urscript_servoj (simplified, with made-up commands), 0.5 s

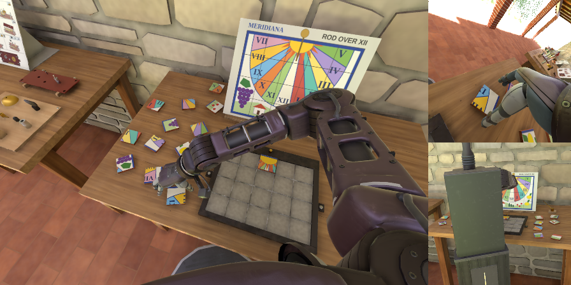R joints 73 29 -107 119 53 -40 19, 342 59 891, -1 0 -100, 13 99 0, 79, tips 13 -7 104, 20 85 106, 5 85 105, -8 34 55, -18 33 50. Torso joints 722. Base. Camera 121 -15 1432, 55 -11 -83, -19 -98 0
servoj([1.2817, 0.5116, -1.8715, 2.0768, 0.9264, -0.7012, 0.3297])
rq_move(5)
set_thumb([0.013, -0.007, 0.104])
set_index([0.020, 0.085, 0.106])
set_middle([0.005, 0.085, 0.105])
set_ring([-0.008, 0.034, 0.055])
set_little([-0.018, 0.033, 0.050])
set_torso([0.722])
set_base([0.000, 0.000, 0.0000])

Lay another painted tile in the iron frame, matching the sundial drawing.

servoj([1.2397, 0.5001, -1.8874, 2.0308, 0.8963, -0.6684, 0.3062])
rq_move(31)
set_thumb([0.013, -0.002, 0.104])
set_index([0.020, 0.083, 0.106])
set_middle([0.005, 0.080, 0.105])
set_little([-0.017, 0.033, 0.050])
set_base([0.000, 0.000, 0.0003])
